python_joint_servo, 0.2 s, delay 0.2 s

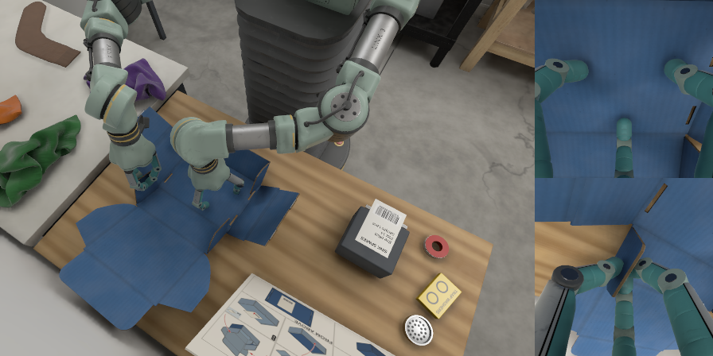R joints 80 20 -85 67 -134 90 114, 662 -113 68, 25 6 -97, 4 100 8, 0, tips 0 -9 146, 4 4 146, -5 4 146. L joints 72 9 -79 65 -145 110 138, 576 31 16, 0 0 -100, -47 88 0, 79, tips 0 51 146, 41 -22 145, -40 -23 145. Torso joints 325. Base. Camera 765 308 731, -36 -23 -90, -51 86 -1
right.servo_j([1.399, 0.341, -1.476, 1.169, -2.347, 1.577, 1.996])
right.gripper.move(0.000)
right.move_thumb(0.000, -0.009, 0.146)
right.move_index(0.004, 0.004, 0.146)
right.move_middle(-0.005, 0.004, 0.146)
left.servo_j([1.260, 0.150, -1.372, 1.138, -2.531, 1.911, 2.405])
left.gripper.move(0.079)
left.move_thumb(0.000, 0.051, 0.146)
left.move_index(0.041, -0.022, 0.145)
left.move_middle(-0.040, -0.023, 0.145)
torso.move(0.325)
base.move(0.000, 0.000, 0.000)

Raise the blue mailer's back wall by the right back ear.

right.servo_j([1.364, 0.449, -1.497, 1.499, -2.497, 1.574, 2.237])
right.gripper.move(0.041)
right.move_thumb(0.000, 0.020, 0.125)
right.move_index(-0.030, -0.017, 0.112)
right.move_middle(0.027, -0.015, 0.114)
left.servo_j([1.229, 0.149, -1.371, 1.119, -2.536, 1.880, 2.403])
left.gripper.move(0.082)
left.move_thumb(0.000, 0.049, 0.147)
left.move_index(0.041, -0.024, 0.147)
left.move_middle(-0.042, -0.025, 0.146)
